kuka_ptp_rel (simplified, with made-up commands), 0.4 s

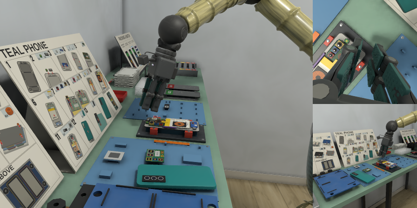R joints 129 11 64 103 -62 -53 35, 663 200 72, 17 24 -96, 71 -70 -5, 20. Torso joints 441. Camera 309 859 338, 42 -84 -34, -89 -46 4

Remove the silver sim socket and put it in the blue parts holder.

PTP_REL {A1 3.24, A2 -4.91, A3 -2.79, A4 -1.88, A5 2.20, A6 -2.05, A7 15.11}
